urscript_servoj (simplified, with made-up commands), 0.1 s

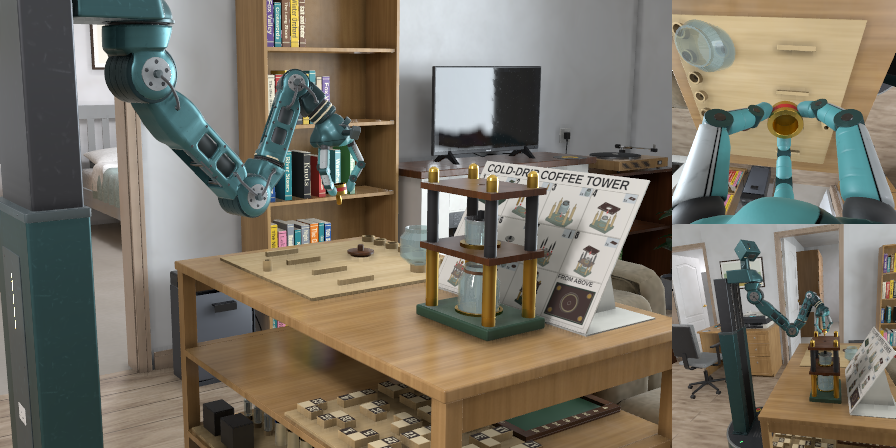R joints -9 37 118 -31 -113 -164, 532 10 1029, 9 -7 -99, -86 50 -11, 36, tips 0 -24 152, 23 13 152, -24 14 152. Torso joints 643. Base. Camera -512 -1496 1273, 56 81 -18, 82 -57 -1
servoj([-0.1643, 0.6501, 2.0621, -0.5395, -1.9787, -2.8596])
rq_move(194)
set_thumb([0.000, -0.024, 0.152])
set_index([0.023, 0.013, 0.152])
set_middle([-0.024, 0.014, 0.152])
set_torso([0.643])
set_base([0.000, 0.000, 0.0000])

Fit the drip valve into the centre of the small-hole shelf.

servoj([-0.0572, 0.7520, 1.9390, -0.5643, -1.9796, -2.8411])
rq_move(219)
set_thumb([0.000, -0.006, 0.144])
set_index([0.000, 0.000, 0.139])
set_middle([0.000, 0.000, 0.139])
set_base([0.000, 0.000, 0.0002])
